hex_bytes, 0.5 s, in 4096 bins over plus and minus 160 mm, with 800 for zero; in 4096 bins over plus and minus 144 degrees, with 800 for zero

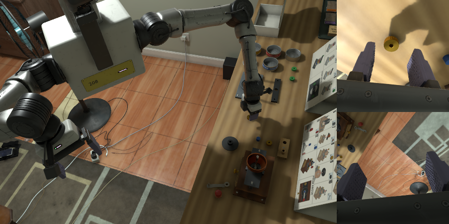R -311 615 361, 25 96 -9, -87 18 -45, 94. L 235 1152 864, 1 100 0, 30 -1 -95, 53. Camera 1202, -11 78 62, 99 14 0

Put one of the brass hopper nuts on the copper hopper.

8007FF8008008008000008067E48988017FE7FB999
